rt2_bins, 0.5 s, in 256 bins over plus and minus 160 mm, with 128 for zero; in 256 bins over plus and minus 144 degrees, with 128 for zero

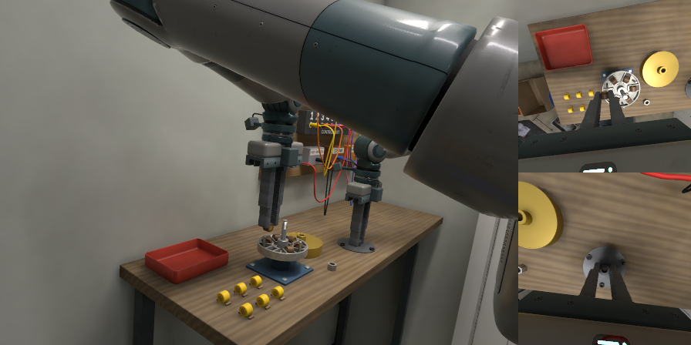R 466 -374 16, 0 0 -100, -3 -100 0, 24. L 533 -36 122, 0 0 -100, -3 -100 0, 18. Base. Camera 125 545 349, 60 -78 -18, -78 -62 9

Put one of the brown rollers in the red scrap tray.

0 128 128 128 128 128 128 255 194 197 118 128 128 128 229 128 128 128
